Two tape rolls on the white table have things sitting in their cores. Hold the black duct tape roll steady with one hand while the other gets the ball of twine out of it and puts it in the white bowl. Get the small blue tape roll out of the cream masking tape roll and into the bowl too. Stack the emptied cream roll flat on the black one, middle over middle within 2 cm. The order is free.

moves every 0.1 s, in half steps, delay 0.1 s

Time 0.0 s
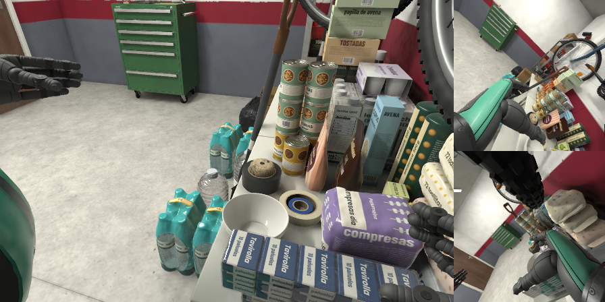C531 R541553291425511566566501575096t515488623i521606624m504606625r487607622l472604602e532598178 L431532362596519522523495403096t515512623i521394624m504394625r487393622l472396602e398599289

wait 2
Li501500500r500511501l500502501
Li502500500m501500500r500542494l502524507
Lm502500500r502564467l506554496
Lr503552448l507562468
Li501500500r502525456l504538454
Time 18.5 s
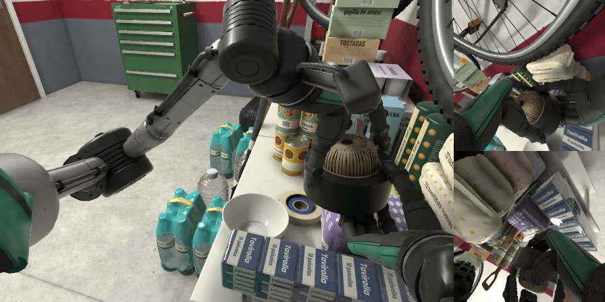C531 R551559320511478597503598522040t514516624i522575626m504566625r488571621l473568609e542587198 L539550326523597511413526458096t515513623i524394624m507394625r490459566l478461559e452564346

hold
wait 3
L498496499
L498486499
L500472500
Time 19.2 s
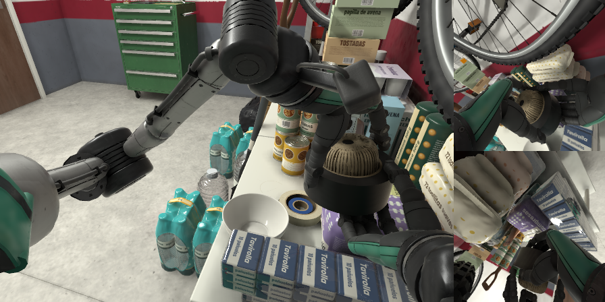C531 R551559320511478597503598522040t515516624i522575626m504566625r488571621l472568610e542587198 L539550326523597511413526458096t515513622i524394624m507394625r490459566l478460559e452564346

L502458501489500504500
L500452503477502509500e530470502
L499466502478502507500e519474503
Rt505519497i499482497m500499500r500499500l500498499 L499484502
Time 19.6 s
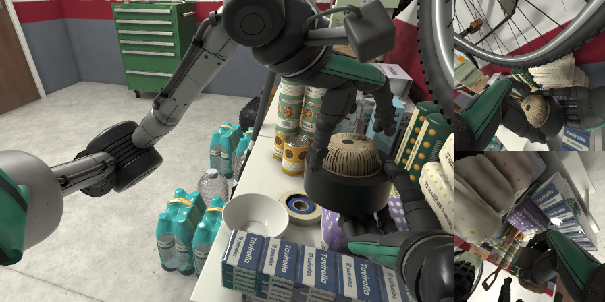C531 R551559320511478597503598522040t515516624i522575626m504566625r488571621l472568610e542587198 L540543326521598503412520456096t515513622i524394624m507394625r490459566l478460559e457560346

hold
hold
hold
hold
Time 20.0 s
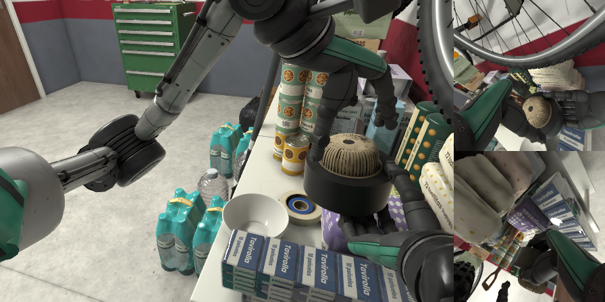C531 R551559320511478597503598522040t516517624i522576626m504567625r488570621l473567609e542587198 L539541326519598499412517456096t515513622i524394624m507394625r490459566l478460559e457559346

hold
L497498497
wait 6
Ri499481495m501498499r500499500l498499500
hold
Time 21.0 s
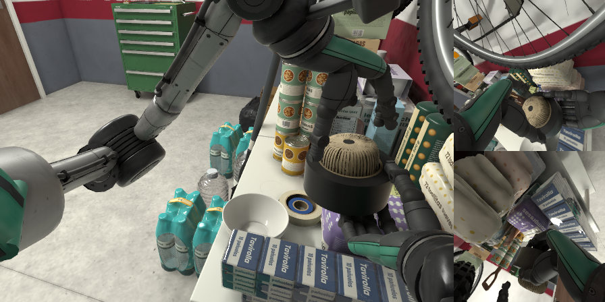C531 R551559320511478597503598522040t516517624i522576626m504567625r488570621l473567609e542587198 L539541326519598499412517456096t515513622i524394624m507394625r490459566l478460559e457559346

hold
hold
hold
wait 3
L505498504493502502500t500491502i500503501m500503500e496490505
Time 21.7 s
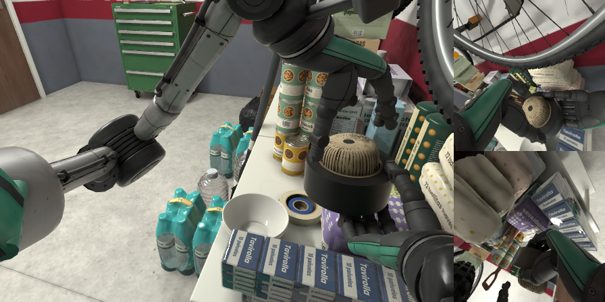C531 R551559320511478597503598522040t516517624i522576626m504567625r488570621l472567609e542587198 L539541326519598499412517456096t515513622i524394624m507394625r490459566l478460559e457559346

L509498508485502505500i500505501m500505500e493482508
L512500513478502507500m500505500e499484504
L512502513474502509500i500506500m500505500e500488503
L512512511477502509500t500497500i500501500m500501500e495492503
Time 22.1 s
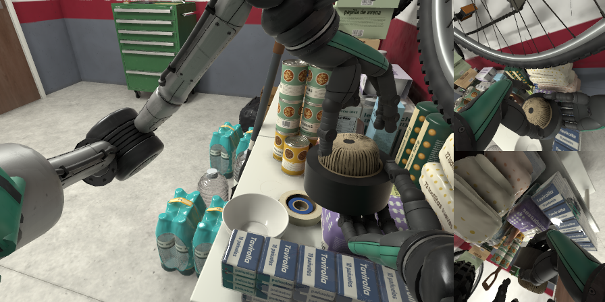C531 R551558320511478597503598522040t516517624i522576626m504567625r488570621l472567609e542587198 L541541328515598487411508456090t515504624i524399625m507399625r490459566l478460559e457556347

L508520509483502507500t500489501i500504501m500504500r500500498l501500499e489498504
L503528505t499500500i500501500m500502500r500501500l501501501e485508502
L500530503497500500500e483514501
L498520499t500506499r500500501
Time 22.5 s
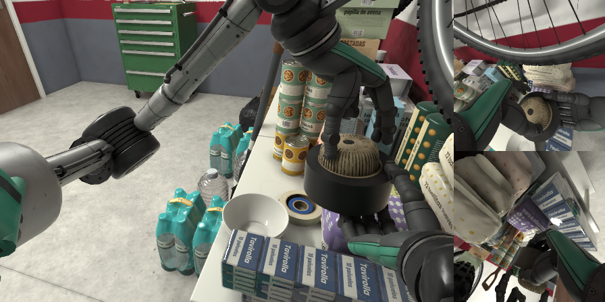C531 R551559320511478597503598521040t515517624i522576626m504567625r488570621l472567609e542587198 L543546329511597477410500456082t515500625i524403626m506402625r490460565l479461559e455556348

Rm500499500r500498500 Lt500503500
Lt500501500
Ri498482496l499499500
hold
